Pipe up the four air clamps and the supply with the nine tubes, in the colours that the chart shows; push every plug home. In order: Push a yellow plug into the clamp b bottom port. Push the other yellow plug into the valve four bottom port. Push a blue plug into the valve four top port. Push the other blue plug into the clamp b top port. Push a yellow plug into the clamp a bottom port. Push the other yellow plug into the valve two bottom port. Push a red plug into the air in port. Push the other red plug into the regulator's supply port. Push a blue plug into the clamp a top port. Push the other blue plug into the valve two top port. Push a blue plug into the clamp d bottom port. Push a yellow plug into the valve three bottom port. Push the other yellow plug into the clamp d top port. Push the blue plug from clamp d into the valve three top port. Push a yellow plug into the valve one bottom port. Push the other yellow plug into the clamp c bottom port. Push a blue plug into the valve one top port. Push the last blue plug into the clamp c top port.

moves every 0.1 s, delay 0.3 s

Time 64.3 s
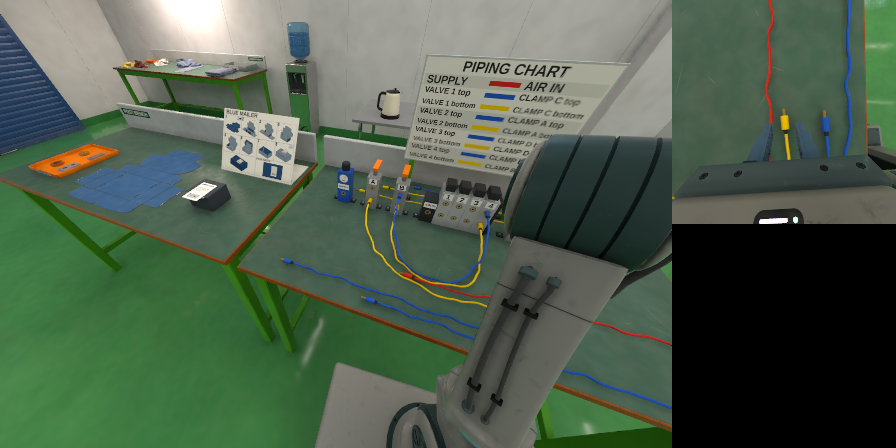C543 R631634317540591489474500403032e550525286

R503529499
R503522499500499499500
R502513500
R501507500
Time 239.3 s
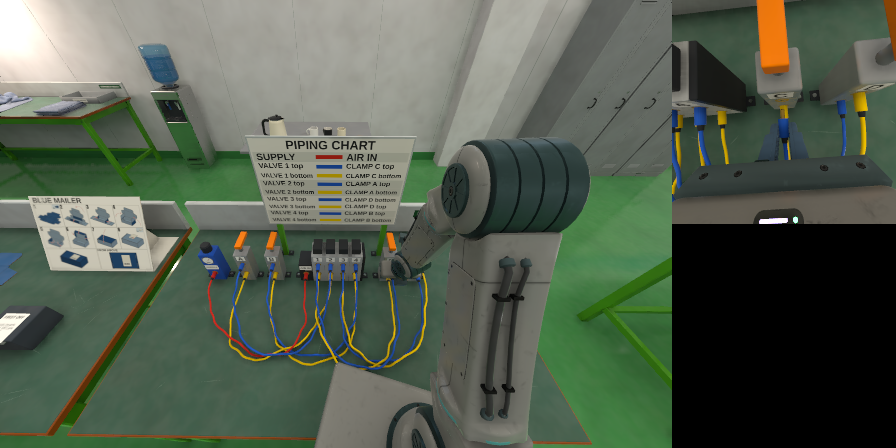C543 R546662359501591542600500498013e540530297

R500501506
R500502506
R501502506
R500501506
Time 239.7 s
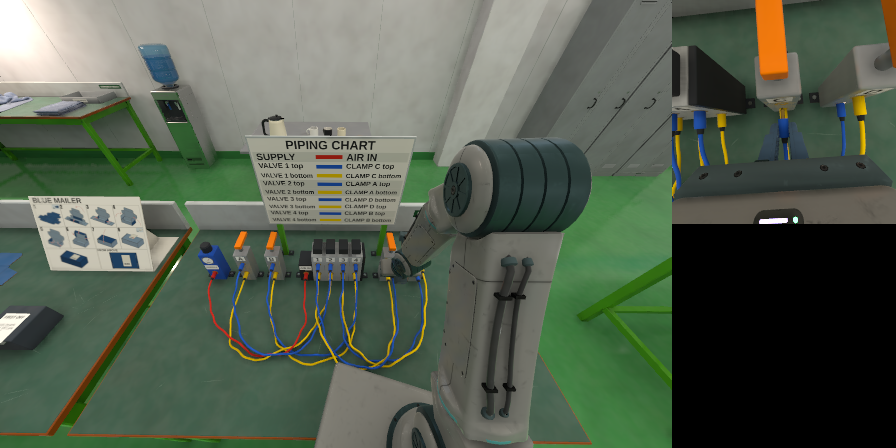C543 R547662361501591542600500498013e541531297

R500500506
R500500508
R501500508
R501500509
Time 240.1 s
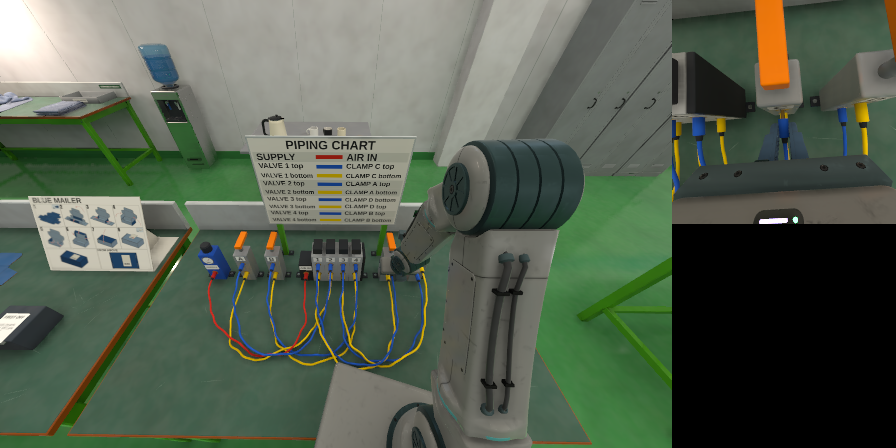C543 R547662364501591542600500498013e542531299

R501500509
R501500511
R501499512
R501499514
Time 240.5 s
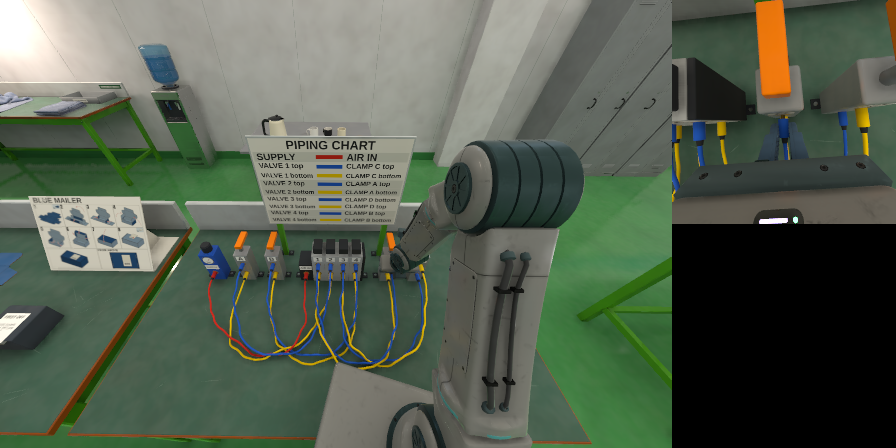C543 R547662366501591541600500498013e543532300

R501499513502500501500
R501499515
R500501502500500500500
hold
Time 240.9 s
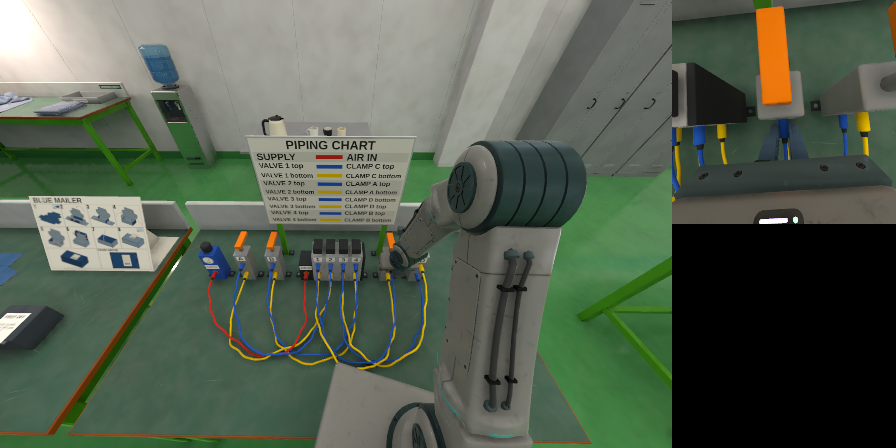C543 R547662367501592540600499498013e545532301

hold
hold
hold
hold
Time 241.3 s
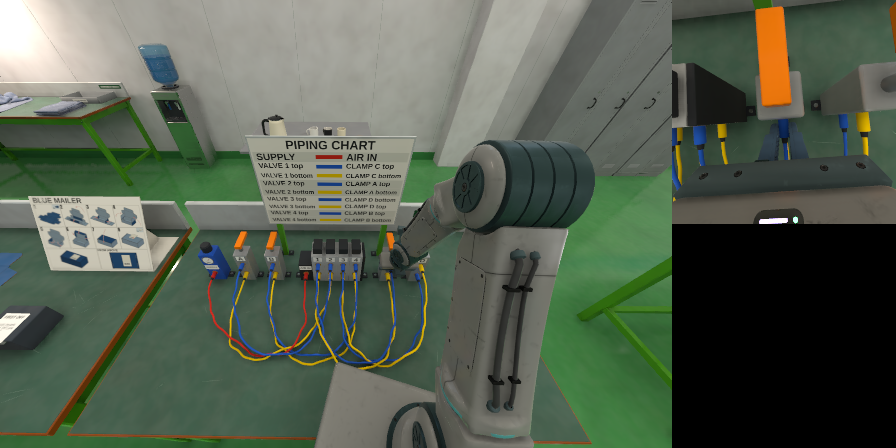C543 R547662366501592539600500498013e545532300

R501501501500500500519
R501500500500500500525
R500495496
R500485490500500500510
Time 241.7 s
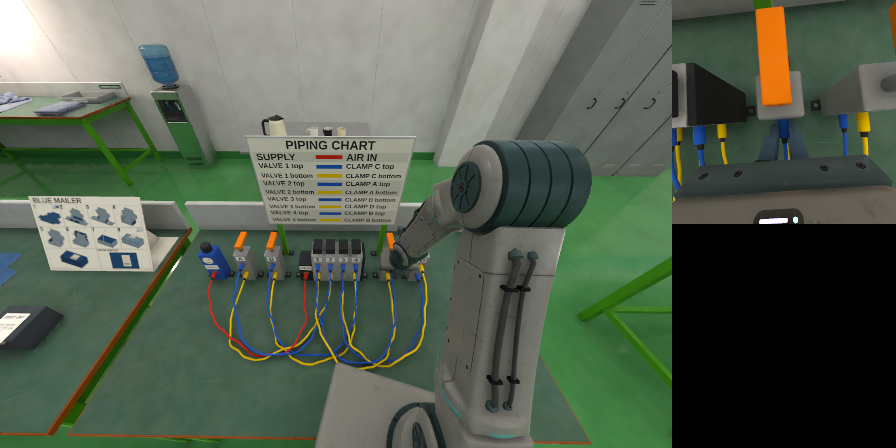C543 R547662367501592540600500498028e545532300

R500472483498500500500
R500461476495500500500
R501453470490500500500e516479446
R500449466485500500500e503482447
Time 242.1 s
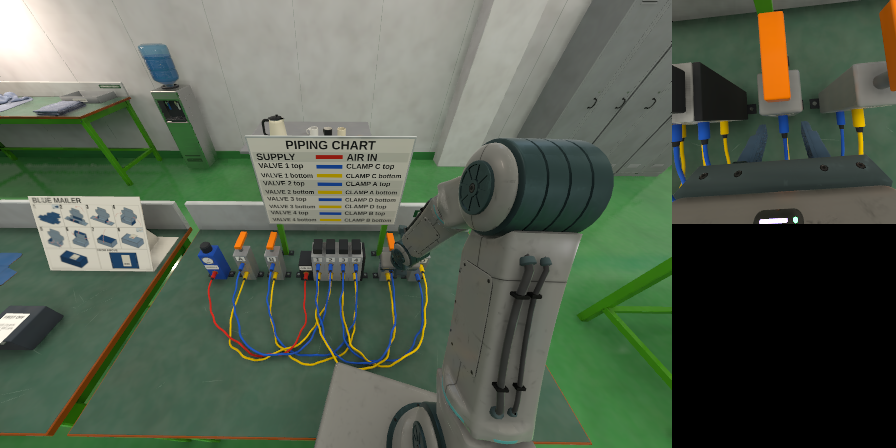C543 R547657363501592539600500498048e548529293

R498449465482500501500
R497451466481500501503
R498461472484500501500
R499473480489499501500
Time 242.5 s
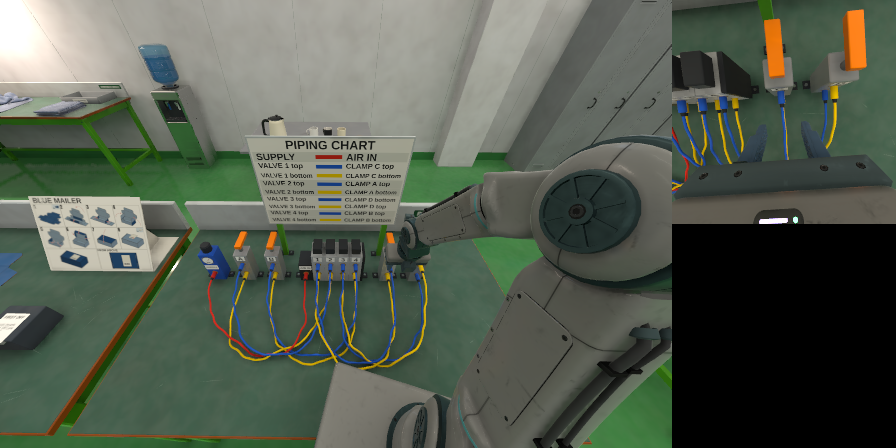C543 R547638350501597522600499497048e550521273

R500487490494500500500
R500495496497500500500
hold
hold
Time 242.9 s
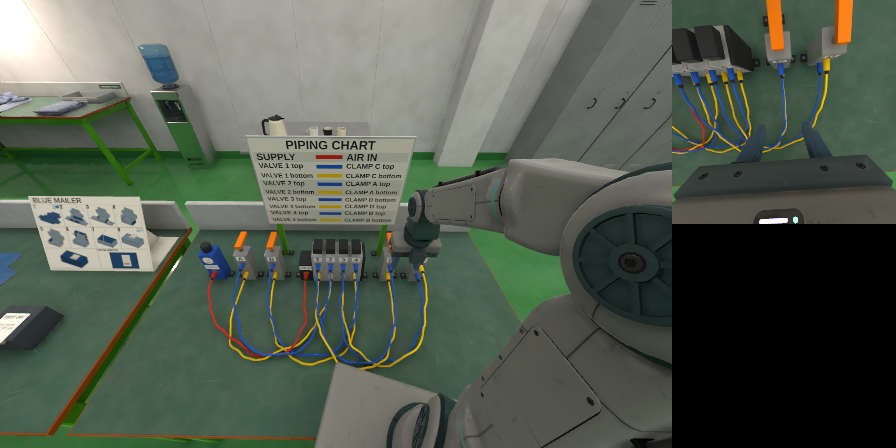C543 R546626342500600507600500498051e546519264

hold
hold
hold
hold
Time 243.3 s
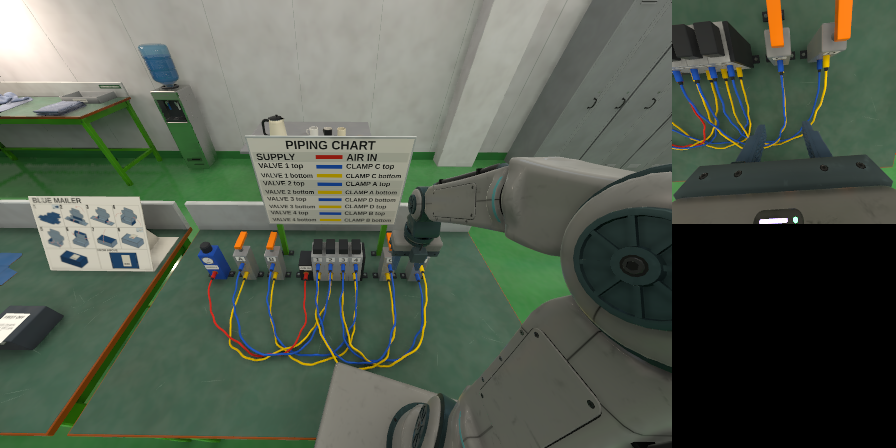C543 R546626341500600506600500498051e546519264

hold
hold
hold
hold
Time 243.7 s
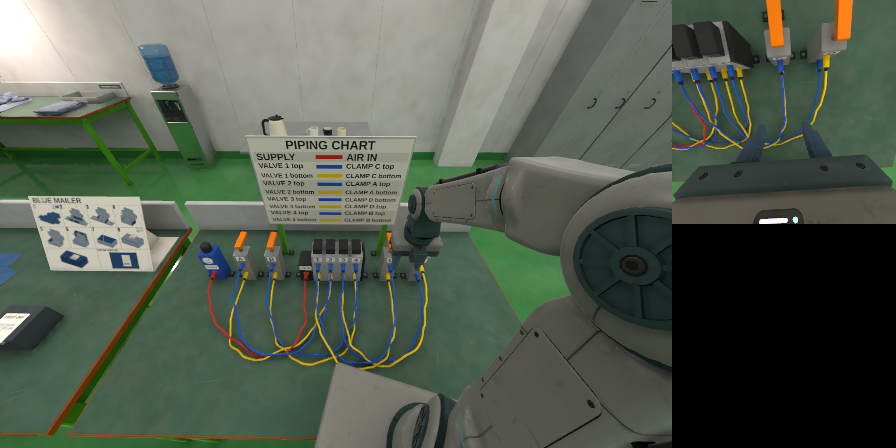C543 R546626341500600506600500498051e546519264

hold
hold
hold
hold
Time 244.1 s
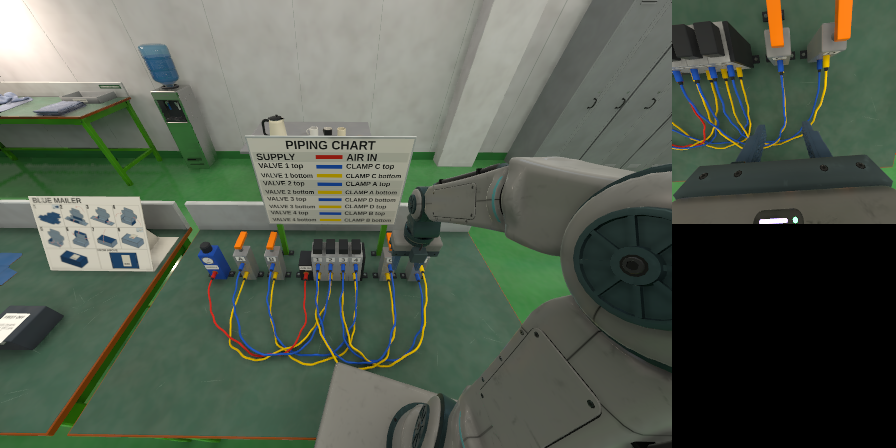C543 R546626341500600506600500498051e546519264

done
